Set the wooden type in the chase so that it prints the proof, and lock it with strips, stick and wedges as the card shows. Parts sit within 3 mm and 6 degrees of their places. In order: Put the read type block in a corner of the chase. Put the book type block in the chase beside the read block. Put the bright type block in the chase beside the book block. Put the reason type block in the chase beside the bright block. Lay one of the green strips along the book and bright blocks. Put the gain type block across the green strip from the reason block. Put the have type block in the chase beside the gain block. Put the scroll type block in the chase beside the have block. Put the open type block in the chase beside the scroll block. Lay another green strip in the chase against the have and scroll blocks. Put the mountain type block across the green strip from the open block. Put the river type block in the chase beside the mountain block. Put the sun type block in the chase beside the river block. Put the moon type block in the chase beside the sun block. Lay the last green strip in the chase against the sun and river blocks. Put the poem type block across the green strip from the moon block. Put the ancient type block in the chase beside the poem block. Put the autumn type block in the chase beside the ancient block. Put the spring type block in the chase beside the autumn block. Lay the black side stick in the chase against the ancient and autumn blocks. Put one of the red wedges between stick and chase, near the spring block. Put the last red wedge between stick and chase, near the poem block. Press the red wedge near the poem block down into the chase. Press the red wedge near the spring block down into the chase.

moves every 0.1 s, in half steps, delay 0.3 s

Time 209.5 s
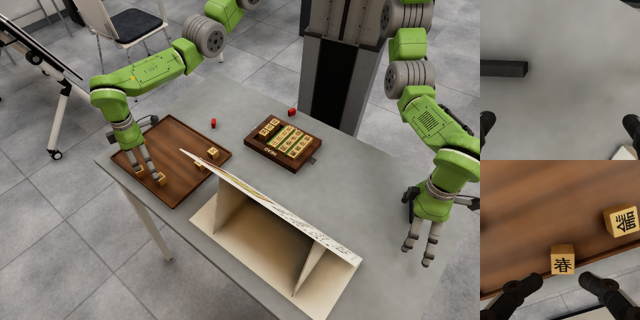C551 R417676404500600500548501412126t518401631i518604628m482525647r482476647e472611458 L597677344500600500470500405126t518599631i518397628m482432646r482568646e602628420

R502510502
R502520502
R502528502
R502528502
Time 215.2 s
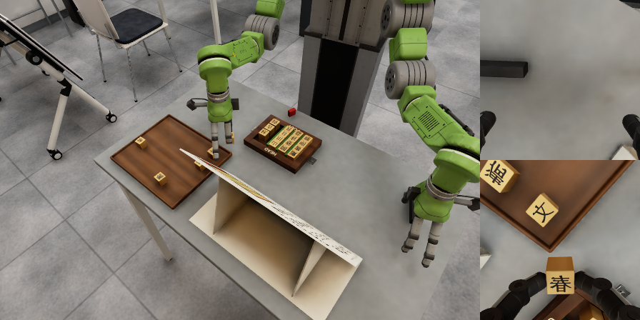C551 R481672421498600500492500600126t518400631i518604628m482519648r482481648e513628490 L597677344500600501470500405126t518599631i518397628m482432646r482568646e602628420

R560506509500442498500
R542506507500458500500
R524504506500474500500
R512502504500488498500
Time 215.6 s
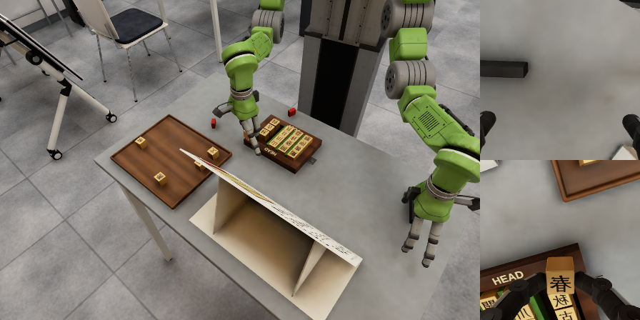C551 R498673423499600500436499577126t518400631i518604628m482519648r482481648e518627497 L597677344500600500470500405126t518599631i518397628m482432646r482568646e602628420

hold
hold
hold
hold
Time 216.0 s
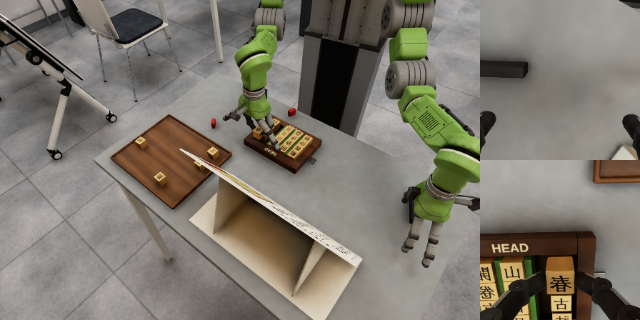C551 R503674424499600500424499565126t518400631i518604628m482519648r482481648e519627498 L597677344500600500470500405126t518599631i518397628m482432646r482568646e602628420

hold
R498500504
hold
R498500502
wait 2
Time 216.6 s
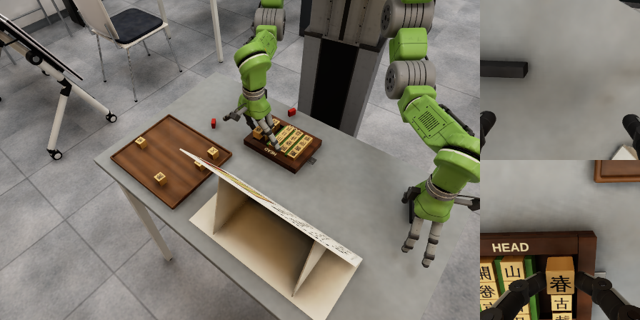C551 R503674424499600500424500565126t518400631i518604628m482519648r482481648e519627498 L597677344500600500470500405126t518599631i518397628m482432646r482568646e602628420

R498510502504500498500
R498520502508500494500
R498524502508500492500
R498518502506500494500
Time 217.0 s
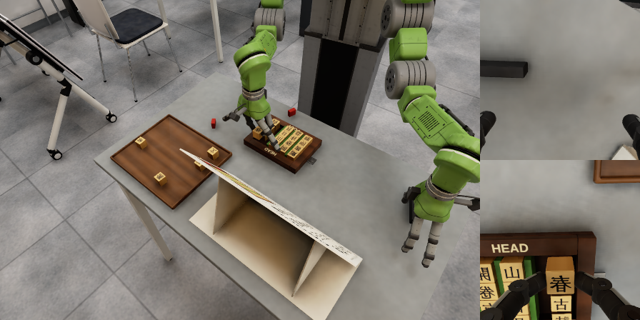C551 R503674424500600500424500565126t518400631i518604628m482519648r482481648e519627498 L597677344500600500470500405126t518599631i518397628m482432646r482568646e602628420

R502510508
R508502512
R510500514
R506500510
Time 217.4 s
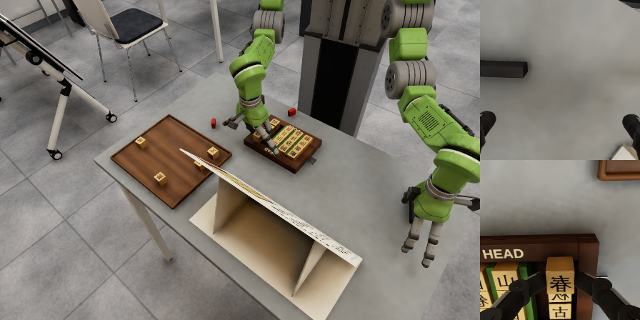C551 R503679424504600506424499565126t518400631i518604628m482519648r482481648e518627495 L597677344500600501470500405126t518599631i518397628m482432646r482568646e602628420

R504506506
R502512504
R500514504494500504500
R500512504490500508500
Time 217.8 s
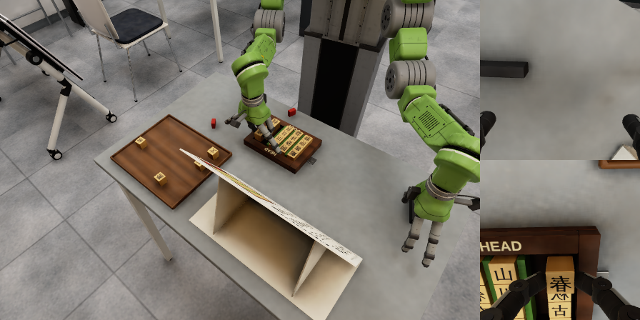C551 R504680426504600505424500565126t518400631i518604628m482519648r482481648e518628497 L597677344500600500470500405126t518599631i518397628m482432646r482568646e602628420

R502508504490500508500
R502506504494500506500
R500504504496500502500
hold
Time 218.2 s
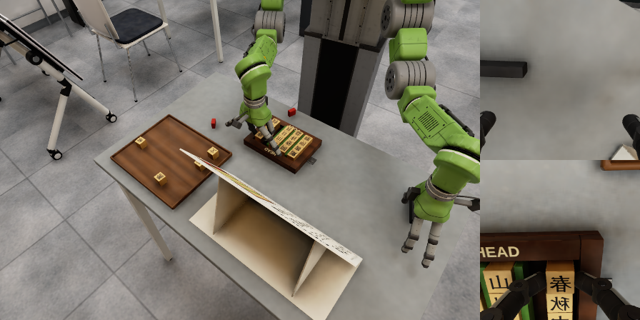C551 R504682426500600500424499565126t518400631i518604628m482519648r482481648e519630501 L597677344500600500470500405126t518599631i518397628m482432646r482568646e602628420

hold
hold
Rt500505505m500504500r500496500
Rt500502501m500504499r500496499
Rt500498498
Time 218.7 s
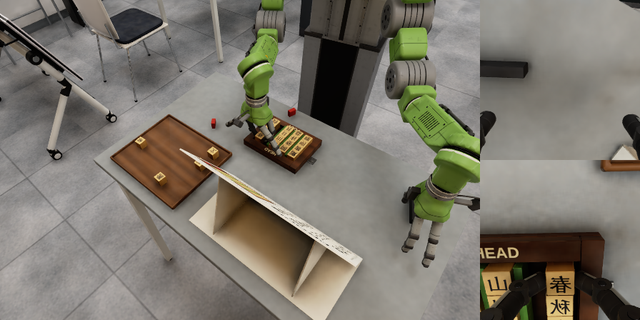C551 R504683426499600499424500565126t518400631i518604628m482519648r482481647e520631502 L597677344500600501470500405126t518599631i518397628m482432646r482568646e602628420

Rt500493494m500504500r500496500
R500498502t500498498m500507501
Rt500499500m500508502r500499501
Rt500499499r500499501
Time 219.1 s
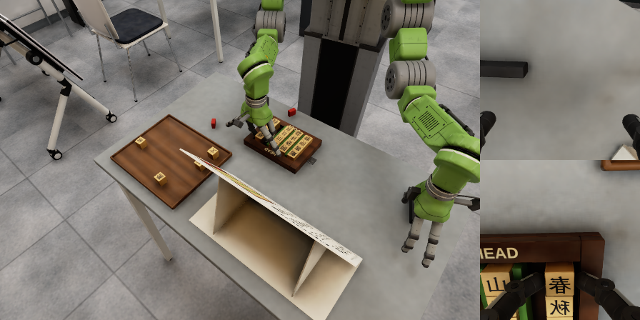C551 R504683426499600499424500565126t518399631i518604628m482521646r482477647e520631502 L597677344500600500470500405126t518599631i518397628m482432646r482568646e602628420

Rt500498498
Rt500498498m500502501
Rt500500499m500500501
Rm500497501
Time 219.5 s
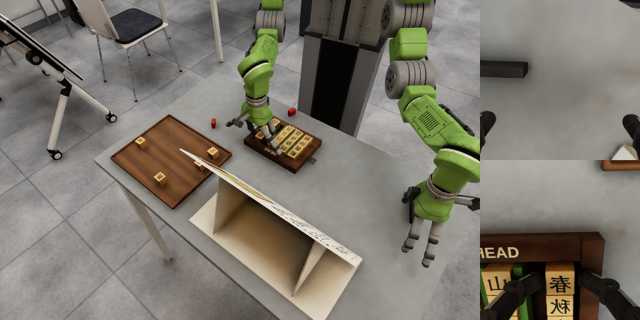C551 R504683426499600499424500565126t518397629i518604628m482526647r482476648e520631502 L597677344500600500470500405126t518599631i518397628m482432646r482568646e602628420

Rt500501500m500496501
R500500502t500502502
R500494502t500502502m500495500
R500486502t500502502m500495499
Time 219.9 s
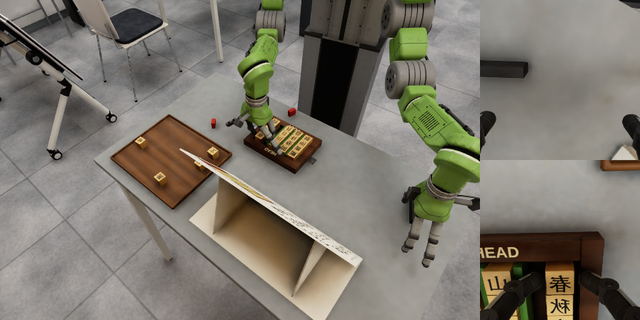C551 R504682426499600499424500565126t518397628i518604628m482525648r482476648e520631502 L597677344500600500470500405126t518599631i518397628m482432646r482568646e602628420

R496470502500502500500m500500499r500500499
R488460504500506500500t500501501m500503499
R468466507500516500500t500501501
R444478509500526500500m500503499
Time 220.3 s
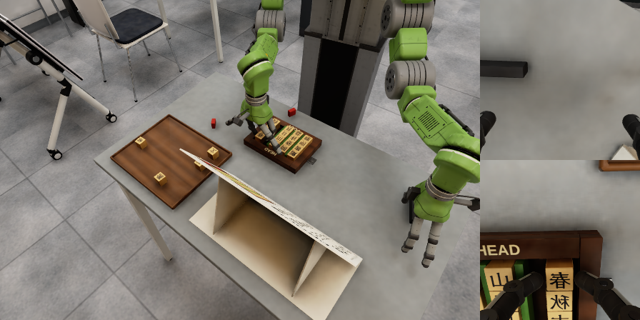C551 R504679426499600499424500565126t518400630i518604628m482520648r482476648e520630502 L597677344500600501470500405126t518599631i518397628m482432646r482568646e602628419

R418488512500538500500
R398496516502548500500
R388500518502554500500
R386500518500556500500
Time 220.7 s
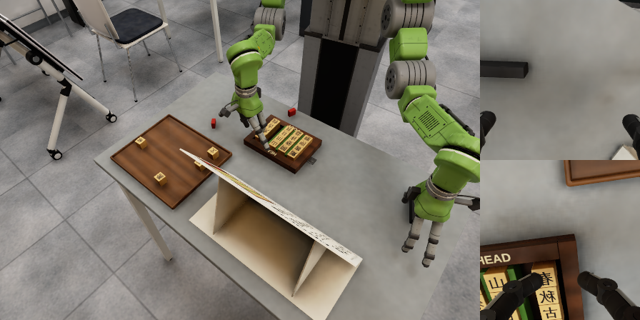C551 R496674427499600499434500576126t518401631i518604628m482524647r482476647e519628500 L597677344500600500470500405126t518599631i518397628m482432646r482568646e602628420

R386502520500556500500
R390504520500554502500
R400508518500550502500
R414512516500542502500
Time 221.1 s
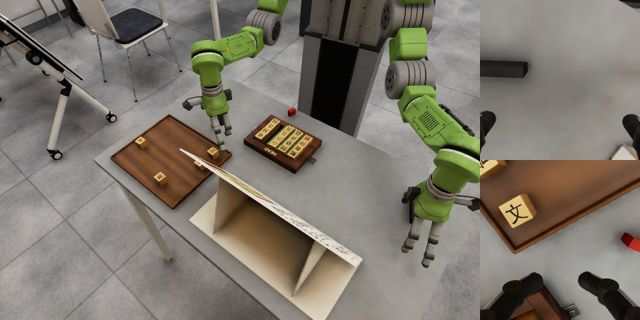C551 R469674431500600500474500597126t518401631i518604628m482524647r482476647e511628494 L597677344500600500470500405126t518599631i518397628m482432646r482568646e602628420

R438510511500530502500
R464506507500520502500
R484502504
hold
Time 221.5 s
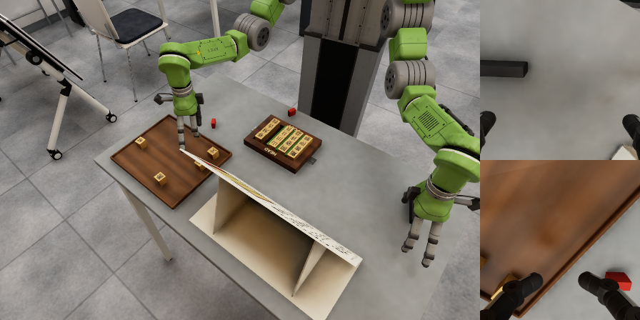C551 R451677434501600500505500600126t518401631i518604628m482524647r482476647e503628489 L597677344500600500470500405126t518599631i518397628m482432646r482568646e602628420

hold
hold
hold
hold
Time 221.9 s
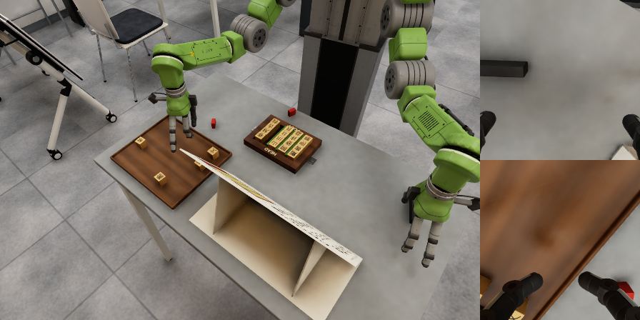C551 R448677435500600500509500600126t518401631i518604628m482524647r482476647e502628488 L597677344500600500470500405126t518599631i518397628m482432646r482568646e602628420

hold
R502500500
hold
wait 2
B496500500
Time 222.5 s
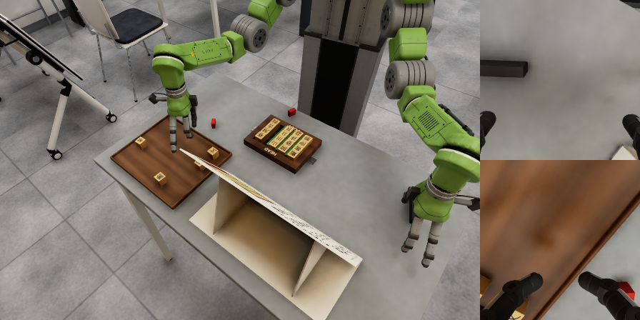C551 R449677434500600500509500600126t518401631i518604628m482524647r482476647e502628488 L597677344500600500470500405126t518599631i518397628m482432646r482568646e602628420

B483501501
B467503501
B456504502
B453504502
B459504502
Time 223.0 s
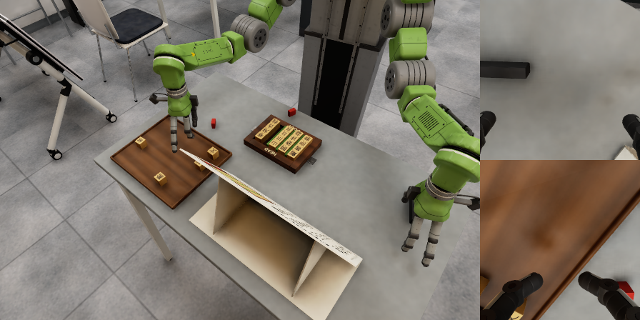C551 R450678437500600501509499600126t518401631i518604628m482524647r482476647e506628494 L599678346500600501470501405126t518599631i518397628m482432646r482568646e606628426

B472503501
hold
hold
hold
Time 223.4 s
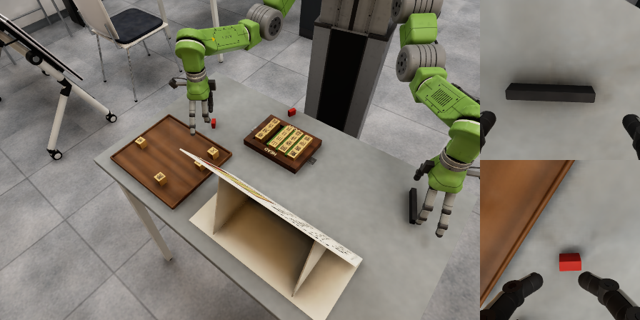C551 R464676454499600499508501600126t518401631i518604628m482524647r482476647e517628507 L613676364499600500471499404126t518599631i518397628m482432646r482568646e617628439

hold
hold
hold
hold
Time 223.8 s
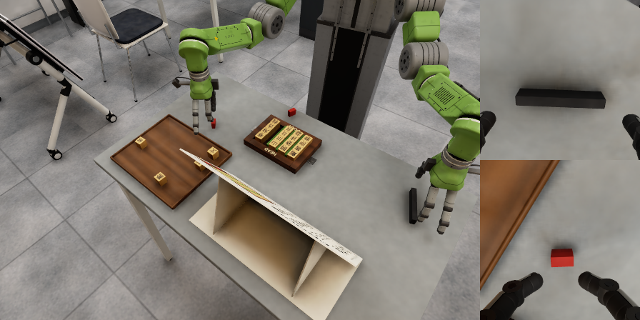C551 R463678451500600501508499600126t518401631i518604628m482524647r482476647e516628507 L611678362500600501471501404126t518599631i518397628m482432646r482568646e617628439

hold
hold
hold
L500512500
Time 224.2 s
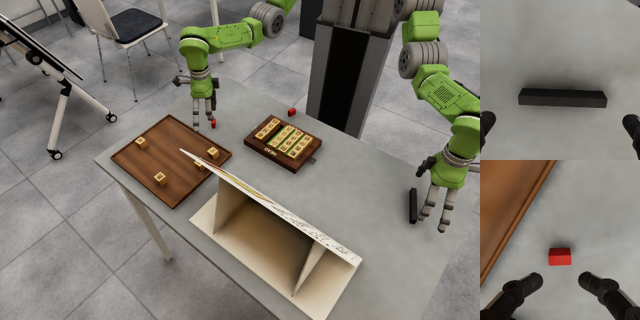C551 R464677454499600500508500600126t518401631i518604628m482524647r482476647e517628507 L613677364499600500471500404126t518599631i518397628m482432646r482568646e617628439

L502522504
L502532504498502500500
L500534502
L498530500
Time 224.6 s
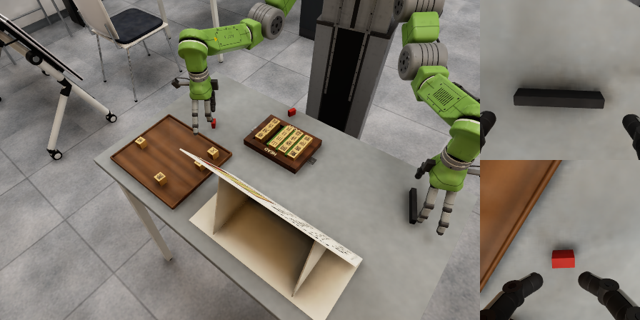C551 R463677452500600500508500600126t518401631i518604628m482524647r482476647e517628507 L612679363500600501471501404126t518599631i518397628m482432646r482568646e617629439

L498520498
L498510500
hold
hold
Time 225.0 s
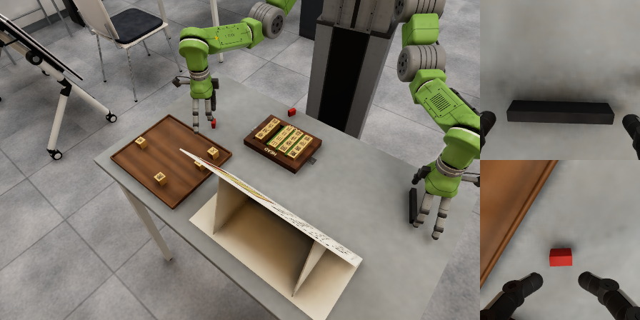C551 R464677453500600500508500600126t518401631i518604628m482524647r482476647e517628507 L612686363500600500470500405126t518599631i518397628m482432646r482568646e617631439

hold
hold
hold
L500498502
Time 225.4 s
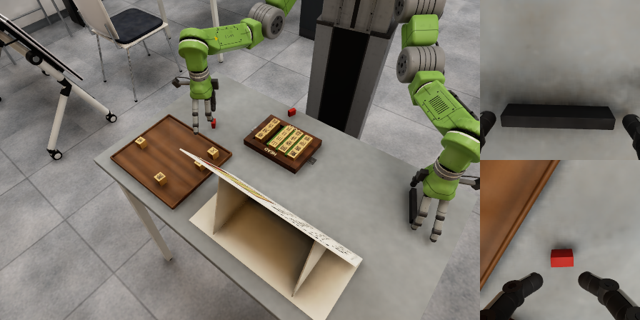C551 R463677453500600500508500600126t518401631i518604628m482524647r482476647e517628507 L612687363500600500470500405126t518599631i518397628m482432646r482568646e617631440

hold
hold
Lm500503500r500497500
Lm500505501r500495501
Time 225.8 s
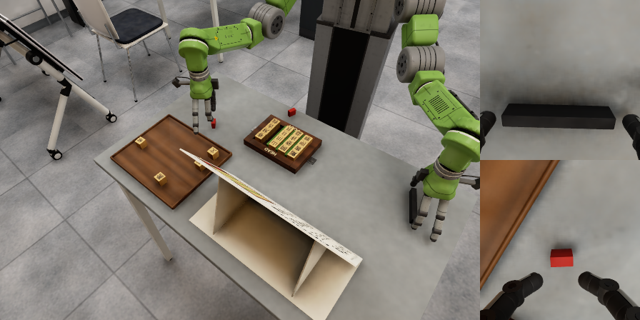C551 R463677453500600500508500600126t518401631i518604628m482524647r482476647e517628507 L612687363500600500470500405126t518599631i518397628m482432646r482568646e617631440

hold
Lm500504501r500495501
Lm500503500
Lr500497500
Lm500502500r500498500
Lm500503500r500498500
Lr500498500
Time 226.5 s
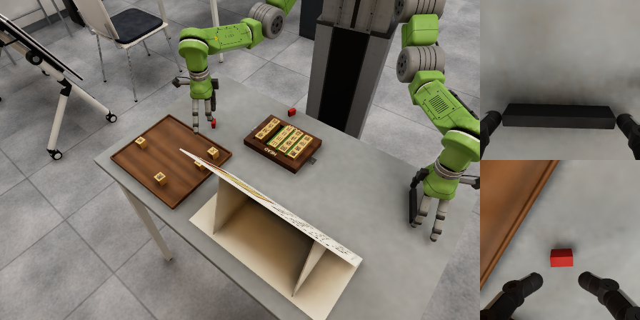C551 R463677453500600500508500600126t518401631i518604628m482524647r482476647e517628507 L612687363500600500470500405126t518599631i518397628m482439647r482560647e617631440

Lr500498500
Lm500503500
hold
L500496502
L500488502m500503500r500498500
L502476502
L502458502m500504500
L500444504
L494444508
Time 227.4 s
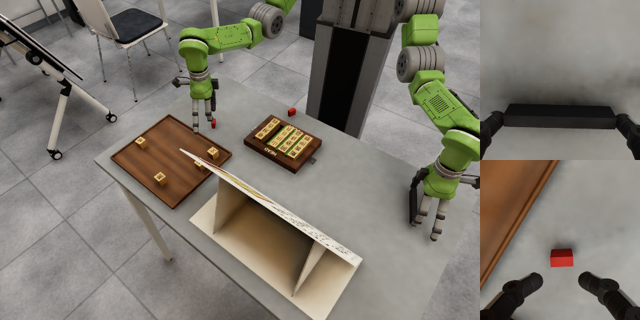C551 R463677453500600500508500600126t518401631i518604628m482524647r482476647e517628507 L612685363500600500470500405126t518599631i518397628m482442647r482560647e617630440

L484454512500502500500
L467470527502504500500
L449486541502506500500
L429496555500510498500
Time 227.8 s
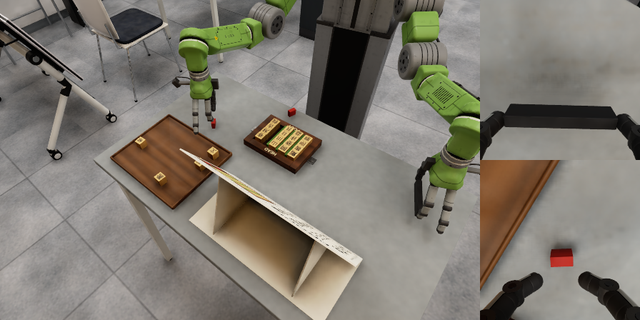C551 R464677453500600500508500600126t518401631i518604628m482524647r482476647e517628507 L611675364500600499470499405126t518599631i518397628m482443647r482560647e617627440

L413498566500510498500
L409498572500510500500
L409498572500510500500
L409500572502512500500
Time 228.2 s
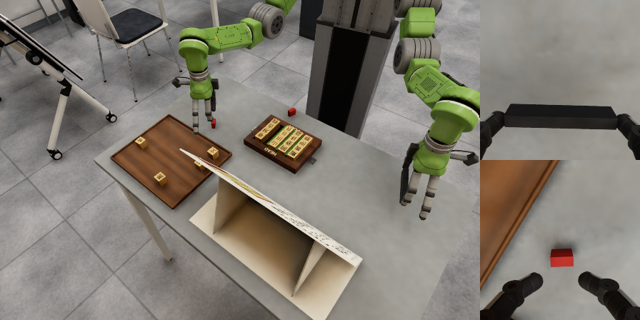C551 R463677453500600500508500600126t518401631i518604628m482524647r482476647e517628507 L598672373501600499464500407126t518599631i518397628m482443647r482560647e613628448

L407500572502512500500
L409500570502510502500
L409500572502510502500
L407500572500510500500
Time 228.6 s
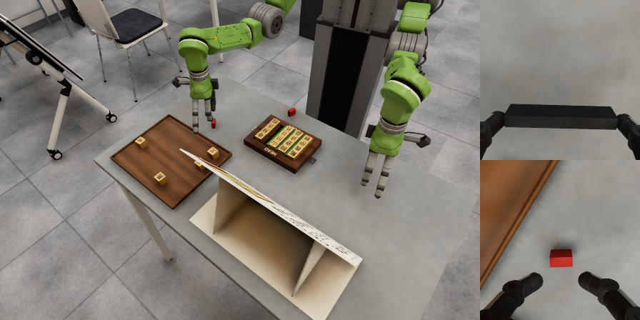C551 R463677453500600500508500600126t518401631i518604628m482524647r482476647e517628507 L581672387502600499458500409126t518599631i518397628m482443647r482560647e611630455

L407500572500510500500
L407498572502512502500
L407498570502512502500
L409500570500510500500
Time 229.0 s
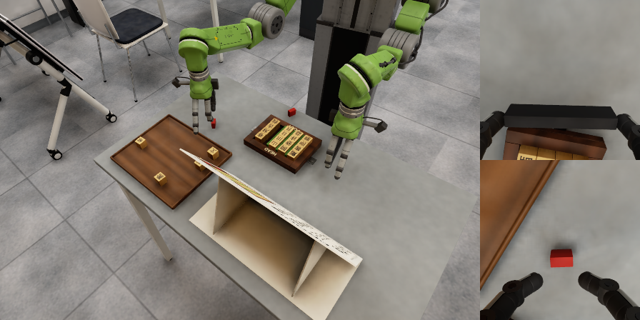C551 R463677453500600500508500600126t518401631i518604628m482524647r482476647e517628507 L561672402502600498451500413126t518599631i518397628m482443647r482560647e607631460

L409500572500510500500
L409498572500510502500
L407498570500510502500
L413500566502510502500
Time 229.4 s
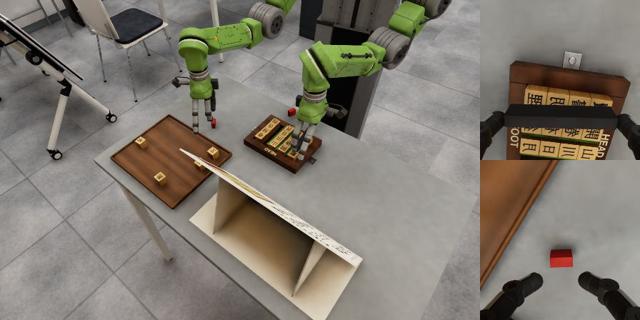C551 R463677453500600500508500600126t518401631i518604628m482524647r482476647e517628507 L539672419503600498443500418126t518599631i518397628m482443647r482560647e598630461

L425504560502510502500
L445508543500506502500
L465510529500504502500
L484508512
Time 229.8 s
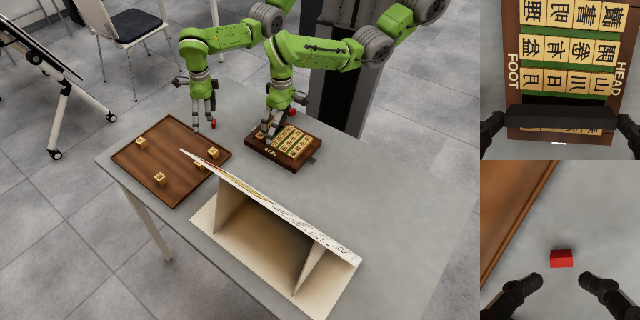C551 R463677453500600500508500600126t518401631i518604628m482524647r482476647e517628507 L522672432503600498438500421126t518599631i518397628m482443647r482560647e589629462

L498506504
hold
L502500500
hold
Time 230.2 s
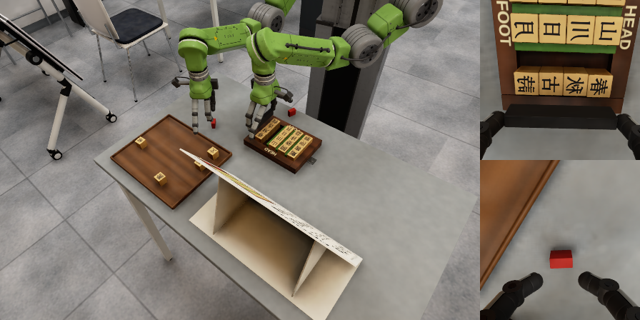C551 R463677453500600500508500600126t518401631i518604628m482524647r482476647e517628507 L513674438503600498435500424126t518599631i518397628m482443647r482560647e583629463

hold
hold
hold
L504498500
L506498500
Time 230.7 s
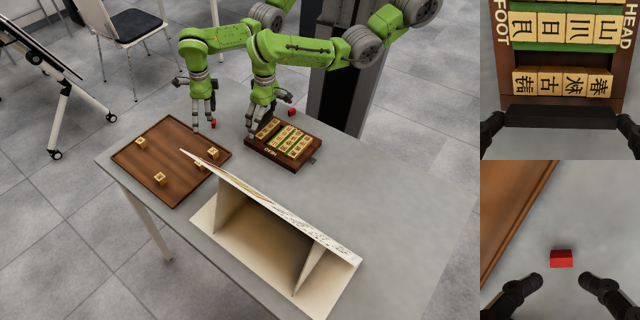C551 R463677453500600500508500600126t518401631i518604628m482524647r482476647e517628507 L513675438503600498435500424126t518599631i518397628m482443647r482560647e583629463

hold
hold
hold
L502510500498500498500
L502522500
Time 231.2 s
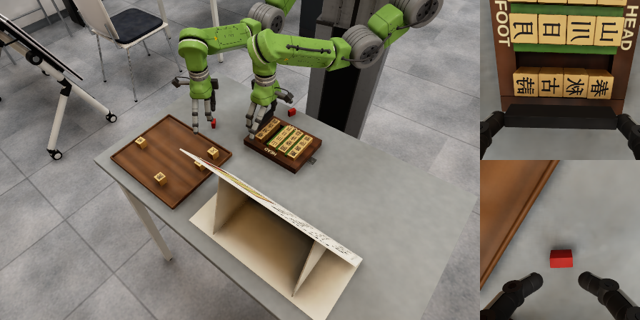C551 R463677453500600500508500600126t518401631i518604628m482524647r482476647e517628507 L513675438503600498435500424126t518599631i518397628m482443647r482560647e583630463

L504522500498502498500
L504514498
L506508498
L508502496
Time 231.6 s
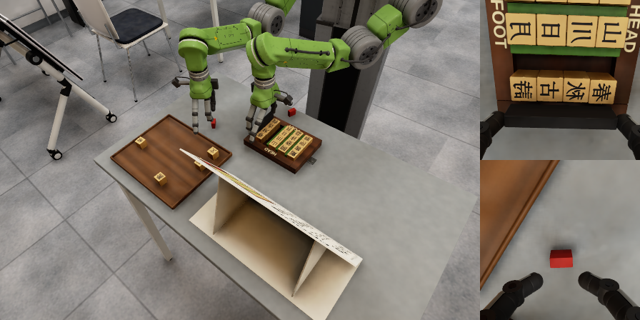C551 R463677453500600500508500600126t518401631i518604628m482524647r482476647e517628507 L513678438504600497435500424126t518599631i518397628m482443647r482560647e583631463

L512498494
L512498492
L512498494
L508500496500500498500
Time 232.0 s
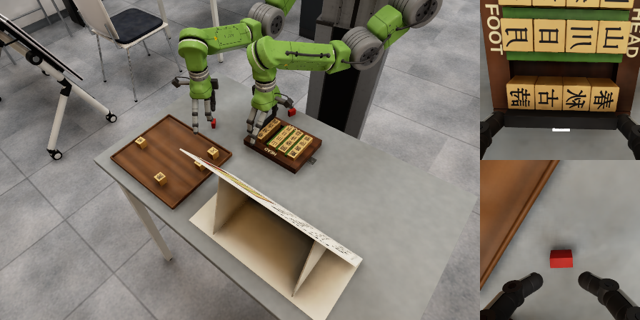C551 R463677453500600500508500600126t518401631i518604628m482524647r482476647e517628507 L514679437504600496435500424126t518599631i518397628m482443647r482560647e584631463

L502502498506500494500
L498504498510500492500
L496502496508500494500
L496500496502500498500
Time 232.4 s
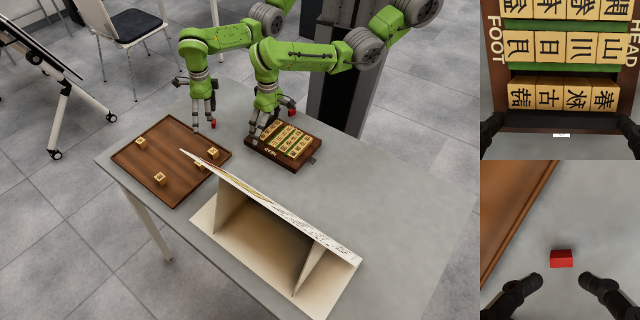C551 R463677453500600500508500600126t518401631i518604628m482524647r482476647e517628507 L516680436506600498435503424126t518599631i518397628m482443647r482560647e584631462

L500502498494500506500
L504506502490500510500
L508508504492500508500m500507501r500496500
L508508502m500508501r500495500
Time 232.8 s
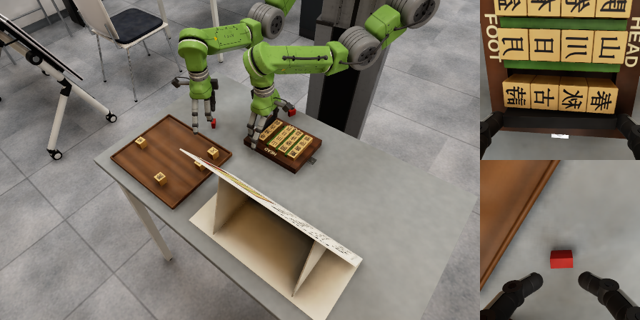C551 R463677453500600500508500600126t518401631i518604628m482524647r482476647e517628507 L514681435508600500435505424126t518599631i518397628m482441646r482559647e582630461

L508506498m500509501
L510502492r500492501
L512500492
L512498494
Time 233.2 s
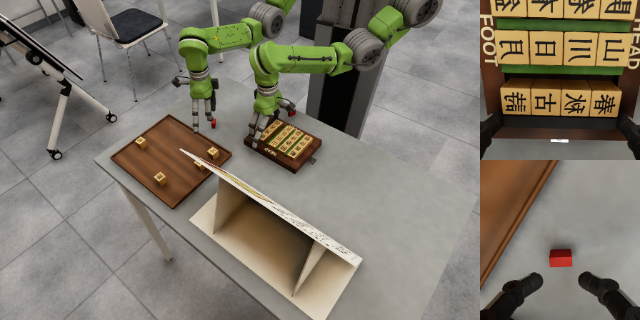C551 R463677453500600500508500600126t518401631i518604628m482524647r482476647e517628507 L515682436504600496435500424126t518599631i518397628m482443647r482559646e585632463

L508500498
L504502500
hold
hold
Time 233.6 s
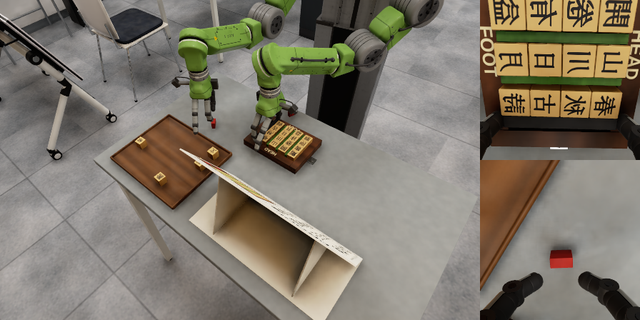C551 R463677453500600500508500600126t518401631i518604628m482524647r482476647e517628507 L517683434504600496435500424126t518599631i518397628m482443647r482559646e586633462

Lm500497500r500502500
hold
hold
Lm500497500r500502500
Lr500501501
